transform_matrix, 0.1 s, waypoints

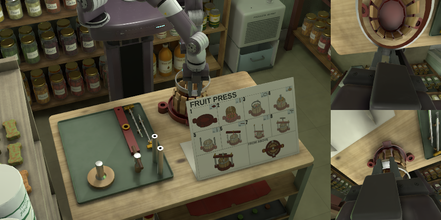R 498 87 1052, 3 0 -100, -31 -95 -1, 24. L 341 138 1051, 4 -1 -100, -30 -95 0, 24. Base. Camera 1646 -447 2173, -68 25 -69, 34 94 1
right matrix: 0.951 -0.308 0.031 0.498 -0.308 -0.951 -0.004 0.087 0.031 -0.005 -0.999 1.052; gripper: 0.024
left matrix: 0.953 -0.300 0.042 0.341 -0.300 -0.954 -0.014 0.138 0.044 0.001 -0.999 1.051; gripper: 0.024
base: 0.000 0.000 0.000

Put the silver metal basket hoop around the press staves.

right matrix: 0.946 -0.322 0.030 0.498 -0.322 -0.947 -0.003 0.089 0.029 -0.007 -1.000 1.052; gripper: 0.000
left matrix: 0.952 -0.304 0.044 0.341 -0.303 -0.953 -0.012 0.140 0.046 -0.002 -0.999 1.052; gripper: 0.000
